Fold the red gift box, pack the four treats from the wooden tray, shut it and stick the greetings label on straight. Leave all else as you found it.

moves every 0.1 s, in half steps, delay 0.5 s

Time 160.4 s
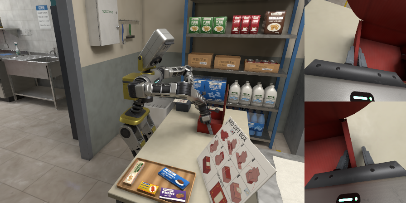C521 R601671538532590469466480408038e544585508 L616662599575560472466499406009e578595678

R502490511521502497500
R501494518528502499500e484494471
R498494518527500500500e486500472
R499496511516500499500e490504480
R500500506507500499500e497500494
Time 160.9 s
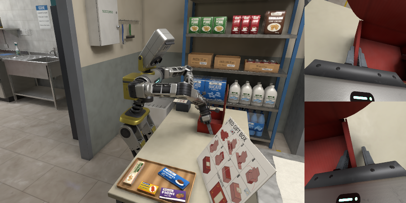C521 R601670538532590470466481408038e543585507 L616662599575560472466499406009e578595679

R500502503
R500500500
R500494500
R500468500
R500434500
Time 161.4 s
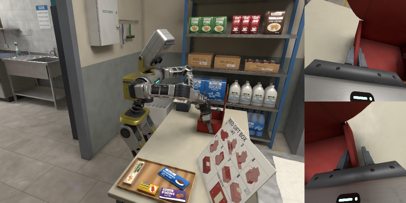C521 R601668542532594487465499406038e540585501 L616662600574560472465499406009e577595679

R499406496
R493396490500502503503
R470426457501504504500e458452460
R446466425504508507500 L501502499500500500524
R433492402505510509500
